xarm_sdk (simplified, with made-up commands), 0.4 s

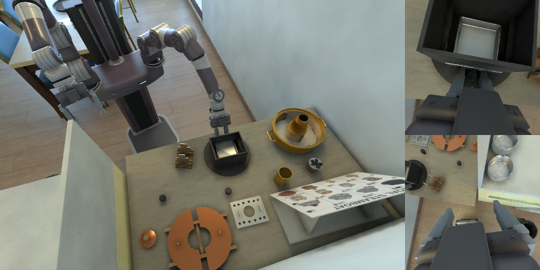R 437 -202 313, 50 4 -87, 8 -100 0, 94. L 635 275 28, 52 -17 -83, -32 -95 0, 36. Base. Camera 1078 -59 877, -50 25 -83, 52 86 -5
right.set_servo_cartesian([436.7, -202.3, 312.6, 180.0, -30.1, 4.5])
right.set_gripper_position(850)
left.set_servo_cartesian([635.2, 274.9, 27.8, -179.9, -33.5, -18.5])
left.set_gripper_position(323)
base.move(0.0, 0.0, 0.0)

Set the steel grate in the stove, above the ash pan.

right.set_servo_cartesian([452.6, -191.4, 291.8, 180.0, -29.9, 2.6])
right.set_gripper_position(475)
left.set_servo_cartesian([626.6, 277.9, 50.6, -179.8, -33.5, -18.5])
left.set_gripper_position(324)
base.move(0.1, 0.0, 0.0)
